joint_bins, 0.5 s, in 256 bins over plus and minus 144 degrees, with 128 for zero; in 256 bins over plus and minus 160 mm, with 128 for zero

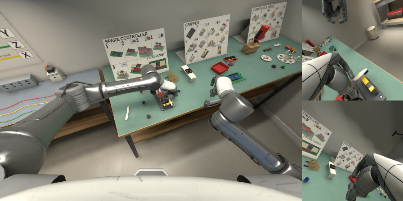R joints 1 45 -29 134 -18 -70 63, 546 -313 1042, 49 -9 -87, 85 -15 50, 6, tips 17 35 122, 19 67 123, 6 47 80, -11 43 71. L joints 55 22 -69 91 68 -49 -10, 577 -113 904, -5 -6 -100, -14 99 -5, 0, tips 18 -40 122, 19 -61 123, 7 -48 69, -11 -46 61. Torso joints 844. Base. Head 0 55. Camera 127 -2 1531, 57 0 -82, 0 -100 0

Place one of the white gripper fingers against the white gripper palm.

128 128 128 128 128 128 128 14 128 128 128 128 128 128 128 128 128 128 128 128 128 128 128 128 128 128 128 1 128 128 128 128 128 128 128 128 128 128 128 128 128 128 128 128 128 128
